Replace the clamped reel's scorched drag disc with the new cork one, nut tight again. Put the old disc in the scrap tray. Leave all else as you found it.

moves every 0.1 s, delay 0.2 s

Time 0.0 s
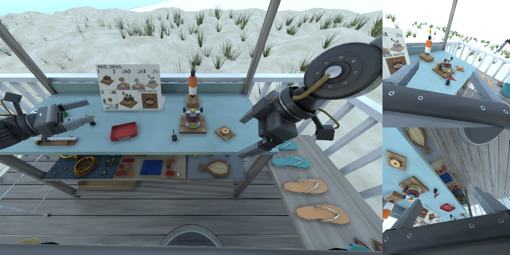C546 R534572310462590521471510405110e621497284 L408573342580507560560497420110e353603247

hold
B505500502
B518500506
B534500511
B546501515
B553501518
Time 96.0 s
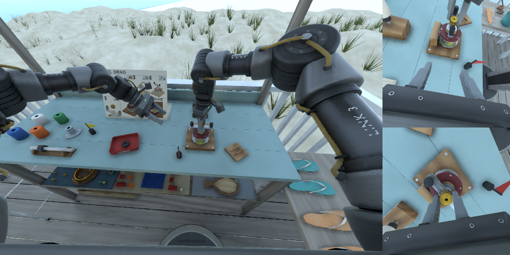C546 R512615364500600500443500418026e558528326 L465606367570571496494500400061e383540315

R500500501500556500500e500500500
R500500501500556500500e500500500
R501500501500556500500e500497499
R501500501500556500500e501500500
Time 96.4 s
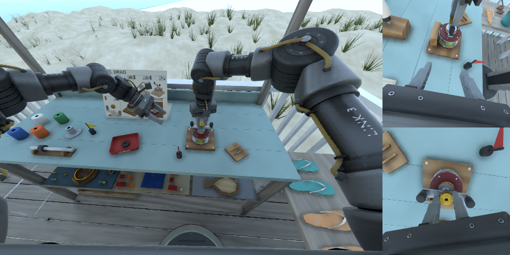C546 R511615364500600500401500490026e558529326 L465606367570571496494500400061e383540315

R501500501500556500500e500499500
R501501501500556500500e500500500
R501501501500555500500e500500500
R501501501500555500500e500498499
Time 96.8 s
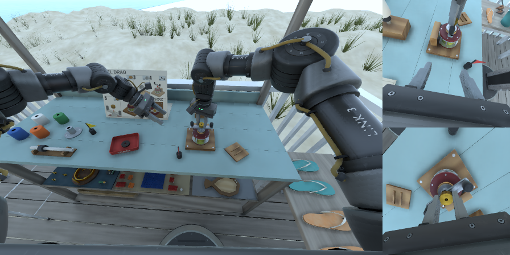C546 R512615364500600500416500554026e558529326 L465606367570571496494500400061e383540315

R501501501500556500500e501501500
R501501500500556500500e500500500
R502501500499556500500e500499500
R502501500499556500500e500500500
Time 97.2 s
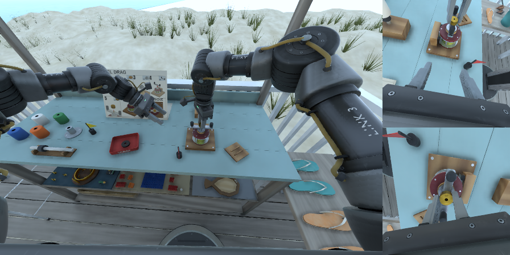C546 R511615364500600501478499597026e558528326 L465606367570571496494500400061e383540315

R502501500499556500500e500500500
R501501500499553500500e501502500
R501501500500545500500e499500500
R501501500500534500500e499500500
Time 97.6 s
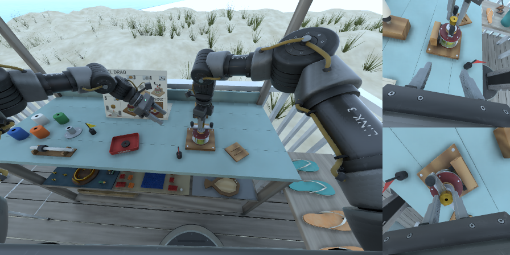C546 R512615364500600500560500580026e558529326 L465606367570571496494500400061e383540315

R501501500499518500500
R501501499500507500500
hold
hold
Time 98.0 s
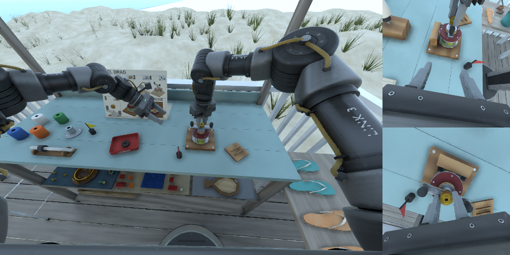C546 R511615364500600500586500550026e558529326 L465606367570571496494500400061e383540315

hold
R500500500500500500500
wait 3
R501500500500500500510
hold
hold
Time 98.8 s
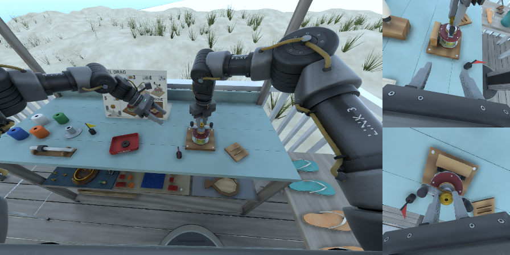C546 R511615364500600501587500550026e558528326 L465606367570571496494500400061e383540315

hold
R500500499500491500500
R500500499499472500500
R500501500500454500500
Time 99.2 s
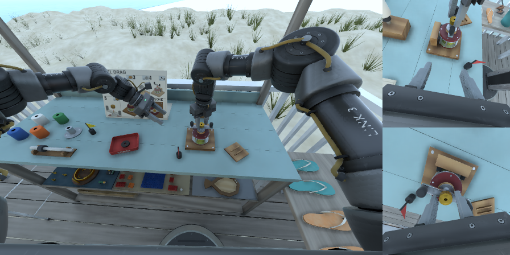C546 R512615364500600501587500550036e558528326 L465606367570571496494500400061e383540315

R500500500500446500500
R500500500500444500500e494486495
R500499500500444500500
R500500500501444500500
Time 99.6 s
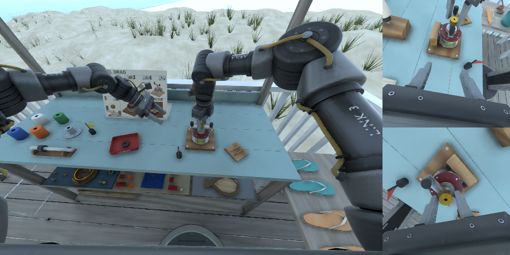C546 R512615364500600500541500591036e556525325 L465606367570571496494500400061e383540315

R500500499501444500500
R500500500500445500500
R500499500500445500500e497498499
R500500500500445500500e501503501
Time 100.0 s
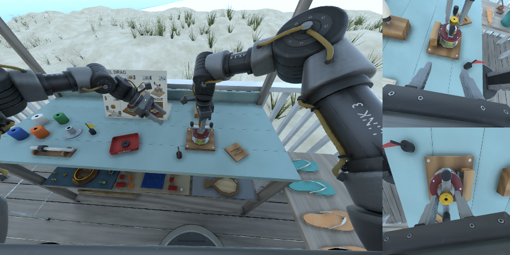C546 R512615364500600500475499597036e555521323 L465607367570571496494500400061e383540315

R500500500500444500500
R501500500500444500500e500500500
R500499500501444500500e502501501
R500500500501444500500
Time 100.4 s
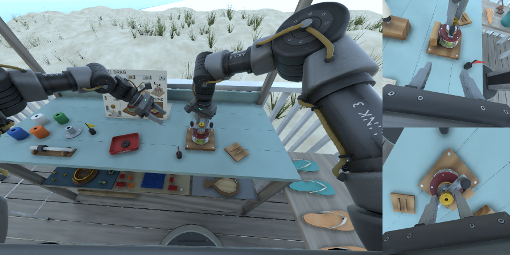C546 R512615364500600500415500552036e554520323 L465606367570571496494500400061e383540315

R500500500500444500500e500499499
R500500500500444500500e501501500
R500500500500444500500e502502501
R501500500500444500500e501500500
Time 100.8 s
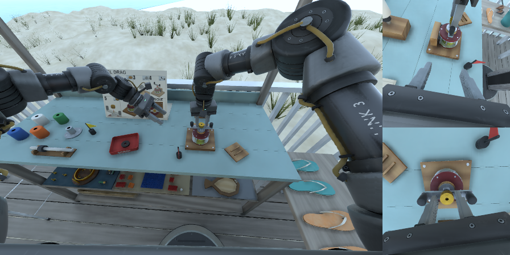C546 R512615364500600500403500478036e554520323 L465606367570571496494500400061e383540315

R500500500500445500500e500500500
R500500500500444500500e501499499
R500499500501444500500e500499500
R500500499500445500500e499500500
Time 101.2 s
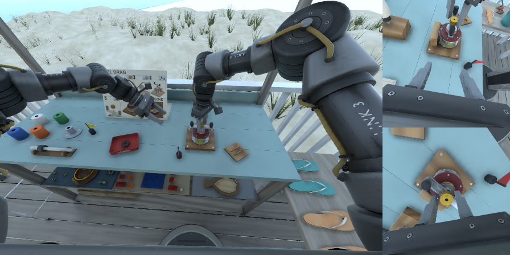C546 R512615364500600500446500416036e554520323 L465606367570571496494500400061e383540315

R500500500500444500500e499500500
R500500500500444500500e500500500
R500500500501444500500
R500500500500448500500
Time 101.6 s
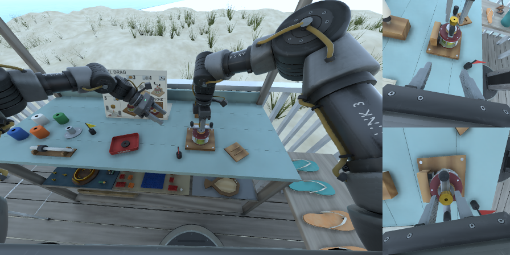C546 R512615364500600500519500402036e554520323 L465606367570571496494500400061e383540315

R500500500500458500500
R500499500500471500500
R500500500500486500500
hold
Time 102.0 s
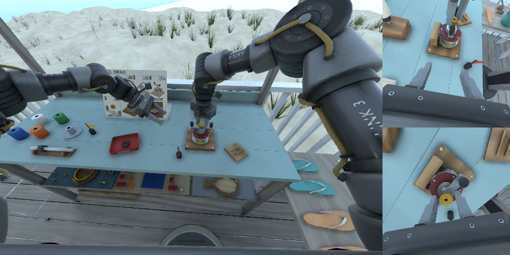C546 R512615364500600500582500442036e552517321 L465606367570571496494500400061e383540315

R500500500
R500500500500500500478
hold
hold
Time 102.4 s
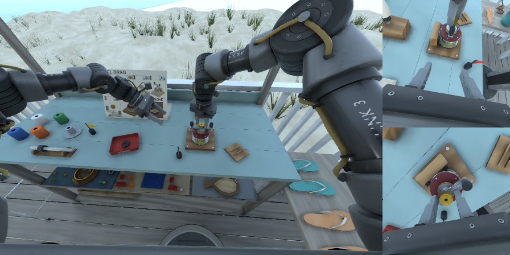C546 R512615364500600500586500449036e552517321 L465606367570571496494500400061e383540315

hold
hold
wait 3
R500500499500522500500
R500500499500543500500
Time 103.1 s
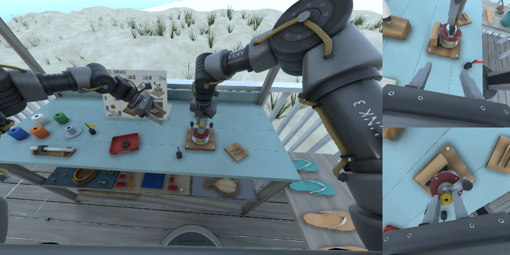C546 R512615364500600500586500449026e552517321 L465606367570571496494500400061e383540315

R500500499500555500500
R500500499500556501500
R500500500500556501500
R500500500500556500500
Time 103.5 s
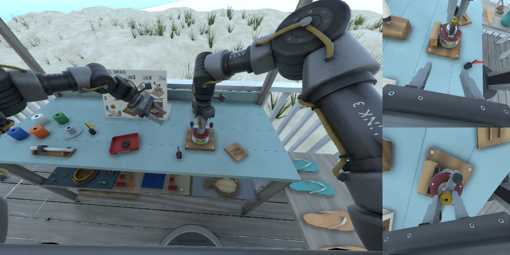C546 R512615364500600500536500407026e555521323 L465606367570571496494500400061e383540314

R500500500500556500500
R500500500500555500500
R500500500500556501500
R500500500500556501500
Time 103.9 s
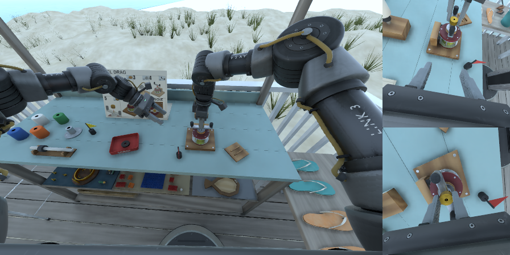C546 R512615364500600500461500408026e557526325 L465606367570571496494500400061e383540315

R500500501500556500500e501505501
R500500501499555500500e499499499
R500500501500556500500e500498499
R500500501500556500500e502498499
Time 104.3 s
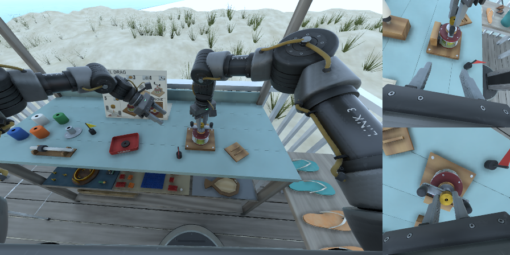C546 R511615364500600500408500462026e558529326 L465606367570571496494500400061e383540315

R501500501500556501500e502499500
R501500501500555500500e501498499
R501500501500555500500e500500500
R501500501500555500500e501501500
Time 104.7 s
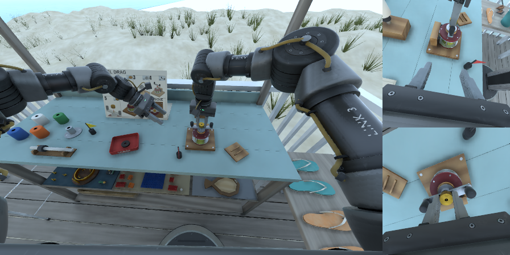C546 R511615364500600500404500528026e558528326 L465606367570571496494500400061e383540315

R501500501500556500500e500500500
R501500501500556500500e500500500
R501500501500555500500e501500500
R502500500500556500500e501497499
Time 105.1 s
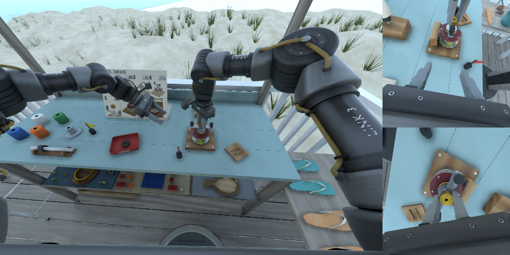C546 R511615364500600500459500591026e558529326 L465606367570571496494500400061e383540315

R502500500500556500500
R502500500499556500500e500500500
R502500500499555500500e500498499
R502500500500553500500e499497499
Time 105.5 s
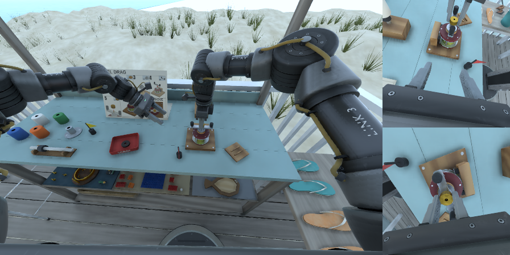C546 R511615364500600500535500594026e558529326 L465606367570571496494500400061e383540315

R501500500500545500500
R501499500500534500500e501500500
R501499499500518500500
R501499499500507500500
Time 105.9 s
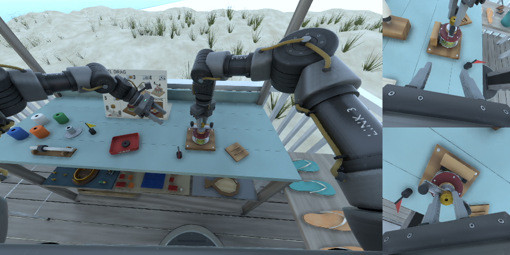C546 R511615364500600501583500555026e558529326 L465606367570571496494500400061e383540314

hold
hold
R501499499500500500510
hold
hold
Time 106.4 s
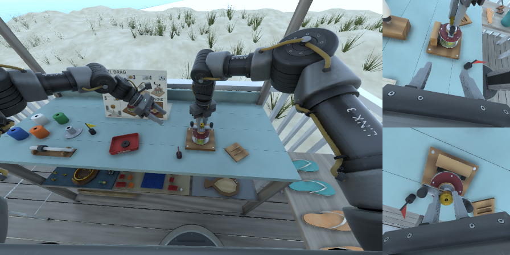C546 R511615364500600501587500550026e558529326 L465606367570571496494500400061e383540314

hold
R500500500500496500500
R500501500500478500500
R500501500500458500500e496488496
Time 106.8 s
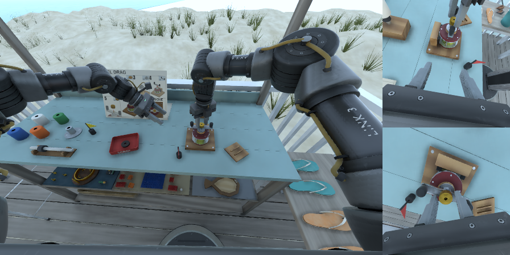C546 R512615364500600501587500550036e558529326 L465606367570571496494500400061e383540315

R500500500500446500500
R500499500500444500500
R500499500500444500500
R500500500500444500500
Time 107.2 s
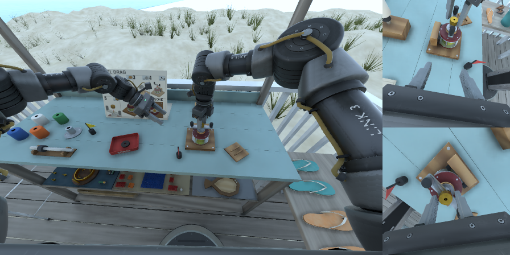C546 R512615364500600500546500589036e557525325 L465606367570571496494500400061e383540315

R500500500500444500500
R500500500500444500500
R500499500501445500500e499497499
R500499500501444500500
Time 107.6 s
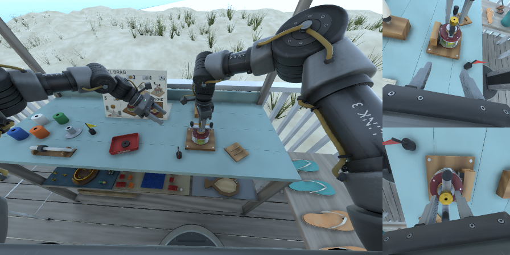C546 R512615364500600500462500593036e554520323 L465606367570571496494500400061e383540315

R500501499500444500500e501501500
R501500500500444500500e501502501
R500500500500445500500
R500500500500445500500e500498499
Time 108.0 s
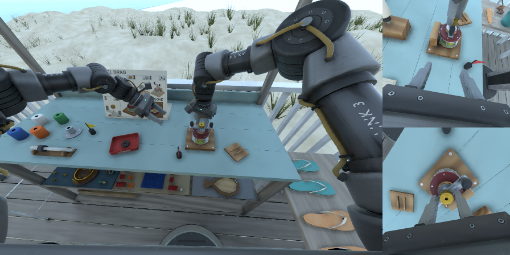C546 R512615364500600500413500548036e554519323 L465606367570571496494500400061e383540315

R500500499500444500500e500502501
R500500500501444500500e503504502
R500500501501444500500
R500500500500445500500e500499499
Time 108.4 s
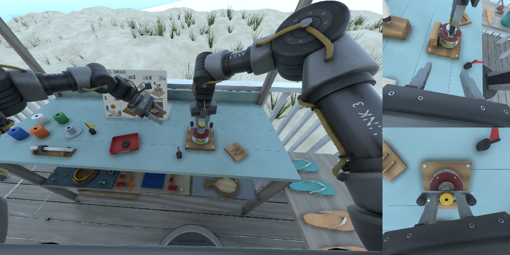C546 R512615364500600500404500473036e554520323 L465606367570571496494500400061e383540315

R500499500500444500500e501500500
R500500500500444500500
R501500500500445500500e500499500
R500500500500444500500e501502501
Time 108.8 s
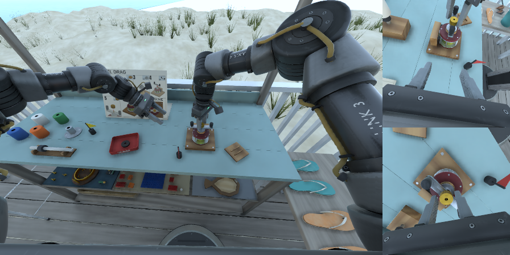C546 R512615364500600500458500409036e554519323 L465606367570571496494500400061e383540315

R500500500500444500500e502502501
R500500500500444500500e500500500
R500500500500444500500
R500500500500446500500
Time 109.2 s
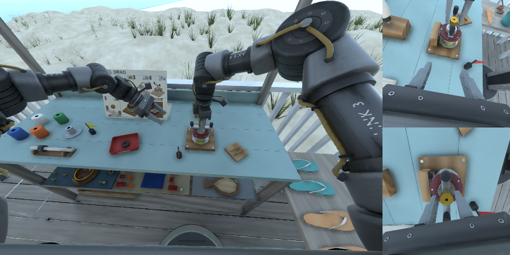C546 R512615364500600500533500406036e554520323 L465606367570571496494500400061e383540315

R500500499501454500500
R500499499500467500500
R500500500500482500500
hold
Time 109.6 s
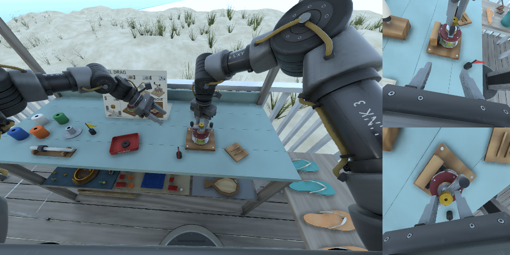C546 R512615364500600501580501440036e552517321 L465606367570571496494500400061e383540315

hold
R500499500500500500478
hold
hold
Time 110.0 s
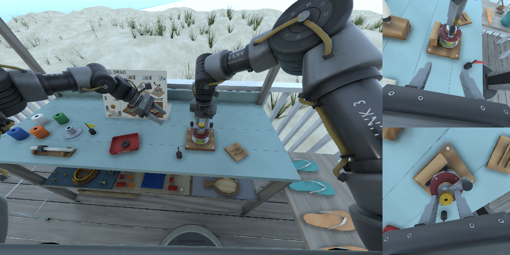C546 R512615364500600500586500449036e551516321 L465607367570571496494500400061e383540315

hold
hold
hold
R501500500500522500500
R500500500500544500500
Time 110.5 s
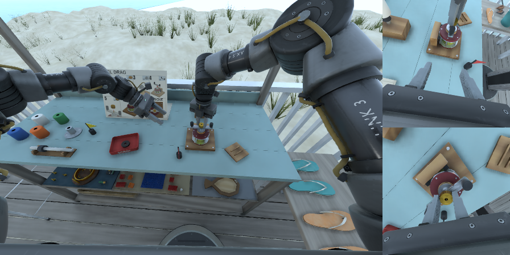C546 R511615364500600500586500449026e552516321 L465606367570571496494500400061e383540315

R500500500500555500500
R500500500500556500500
R500500500500556501500
R500500500500556501500
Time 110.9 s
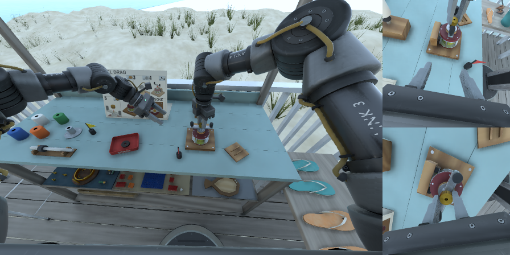C546 R511615364500600500536500407026e554520323 L465606367570571496494500400061e383540315

R500500500499556501500
R500500500499555500500
R500500500499555500500
R500500500500556500500
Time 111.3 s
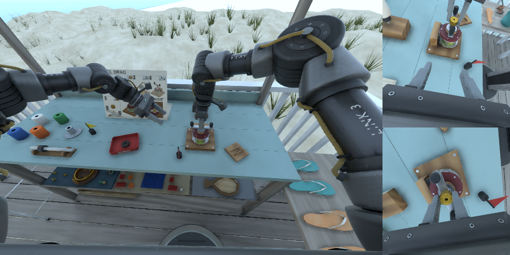C546 R512615364500600500470500405026e556524325 L465606367570571496494500400061e383540315

R500500500500556500500e503507502
R500500500500556501500e501500500
R500500500500556501500e500499500
R501500501500556500500e500497499
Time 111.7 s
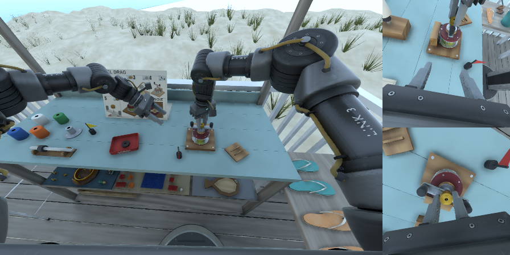C546 R511615364500600500412500453026e558529326 L465606367570571496494500400061e383540315

R501500501500556500500
R501500501500556500500e501500500
R501500501500556500500e501501500
R501501501500556500500e500498499
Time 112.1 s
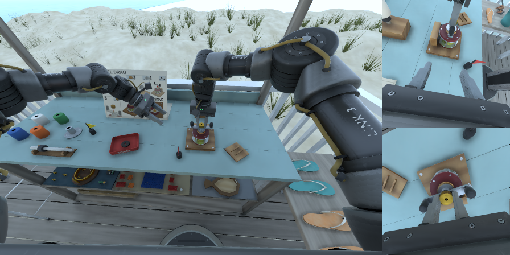C546 R512615364500600500407500537026e558529326 L465606367570571496494500400061e383540315

R501500500500556500500e501500500
R501500500500555500500e501500500
R501500500500556500500e501500500
R501500500500556500500e500500500
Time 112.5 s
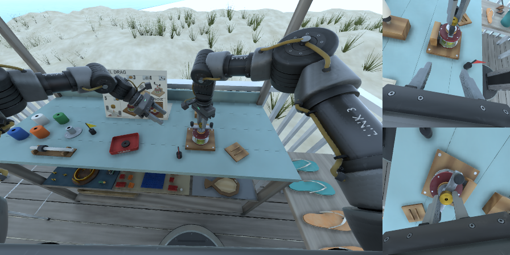C546 R512615364500600500451500587026e558529326 L465606367570571496494500400061e383540315

R501500500500556500500e500500500
R501500500499556501500e500499500
R501500500499555501500e501500500
R501500500499554500500e501499499
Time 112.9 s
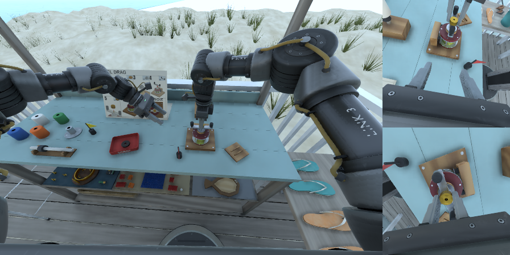C546 R511615364500600500535500594026e558529326 L465606367570571496494500400061e383540315

R501500500499545500500
R501500500500533500500e501502501
R501500500500518500500
R501500500500507500500
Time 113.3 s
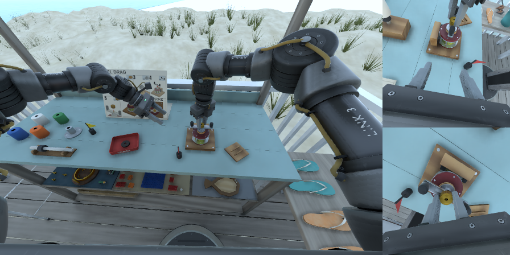C546 R512615364500600500581500559026e558529326 L465606367570571496494500400061e383540315

hold
hold
R501500500500500500510
hold
hold
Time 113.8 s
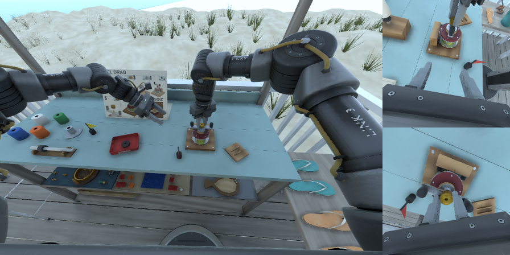C546 R511615364500600500587500550026e558530326 L465607367570571496494500400061e383540315

hold
R500500499500496500500
R500500499500478500500
R500500500500458500500
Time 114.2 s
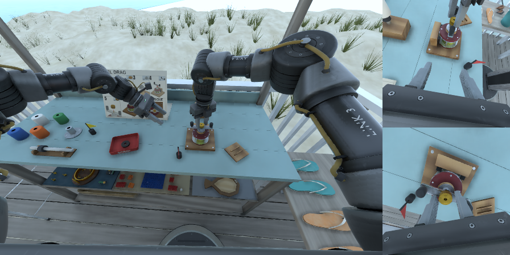C546 R512615364500600500587500550036e558530327 L465606367570571496494500400061e383540315

R500500500500447500500e495487495
R499500500500444500500
R500500500500444500500
R500499500500444500500
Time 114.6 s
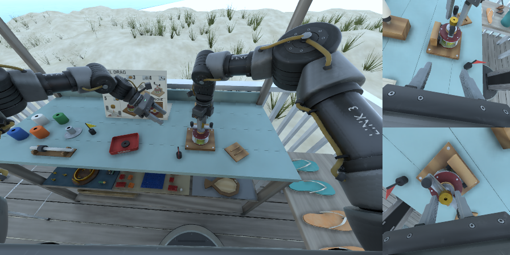C546 R512615364500600500547500588036e557527326 L465606367570571496494500400061e383540315

R500500500501445500500e494485494
R500500500501445500500e496488495
R500500500500444500500e499494497
R500500499500444500500e500500500
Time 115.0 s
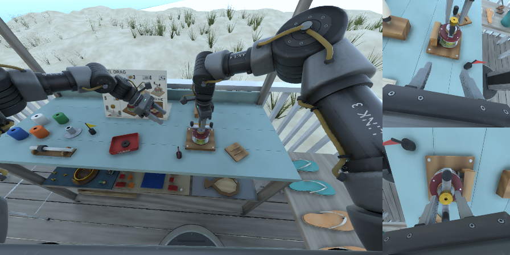C546 R512615364500600500472500596036e555522323 L465606367570571496494500400061e383540314

R500500500500444500500e501500500
R500500500500444500500e500500500
R500500500500444500500e500500500
R500500500501444500500e500499500
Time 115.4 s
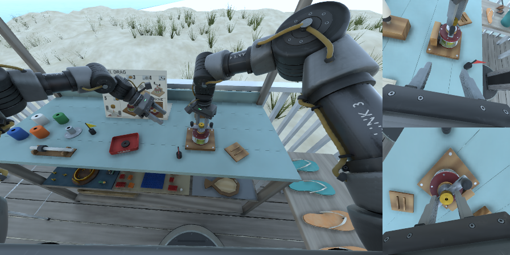C546 R512615364500600500413500549036e554520323 L465606367570571496494500400061e383540315

R500500500501444500500e501499500
R500499500500445500500e501500500
R500500500500445500500e501501500
R500500500500444500500e500499499
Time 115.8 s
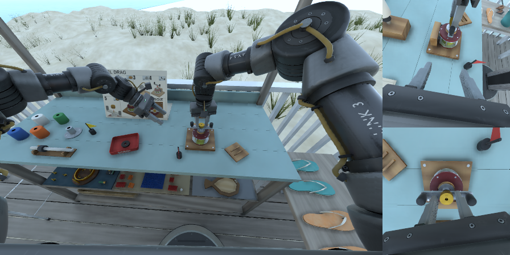C546 R512616364500600500404500473036e554520323 L465607367570571496494500400061e383540315

R500500500500444500500e500499499
R500499500500445500500e501500500
R500500500500445500500e500500500
R500500500501444500500e500499500
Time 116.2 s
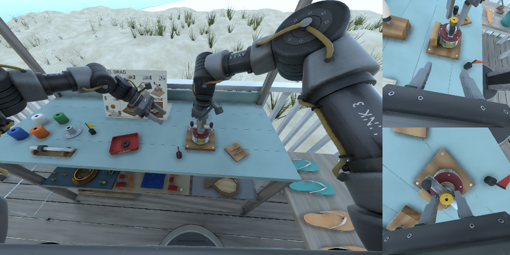C546 R512615364500600500449500414036e554520323 L465606367570571496494500400061e383540315

R500500500500443500500e501500500
R500500500500444500500e501502501
R500500500500445500500
R500500500500447500500
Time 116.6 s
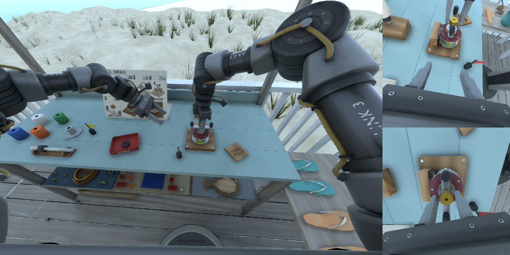C546 R512615364500600500534500406036e554520323 L465606367570571496494500400061e383540315

R500499500500455500500
R500500499500467500500
R500500500500482500500
hold
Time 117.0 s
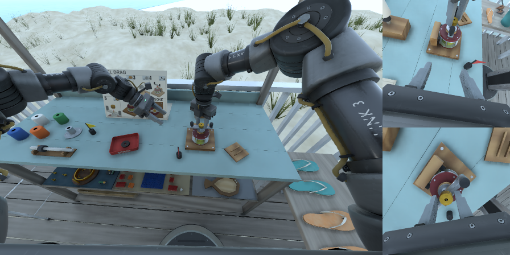C546 R512615364500600500582500443036e552517321 L465606367570571496494500400061e383540315

hold
R500500500500500500478
hold
hold
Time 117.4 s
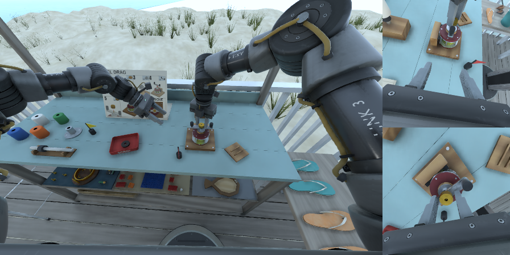C546 R512616364500600500586500448036e551517321 L465606367570571496494500400061e383540315

hold
hold
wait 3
R500500499500522500500
R500500499500543500500
